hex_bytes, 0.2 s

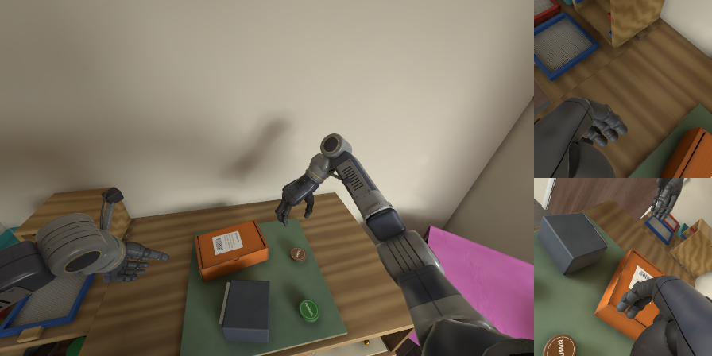R 89 463 461, 0 100 0, -93 0 -36, 59, tips 15 9 124, 24 84 126, 7 84 125, -10 40 66, -21 39 60. L -284 463 318, 50 77 39, 87 -46 -19, 60, tips 15 -9 124, 21 -84 125, 4 -84 125, -12 -85 122, -27 -87 110. Base. Camera 644, 0 56 83, 100 0 0

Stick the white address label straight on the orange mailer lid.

done
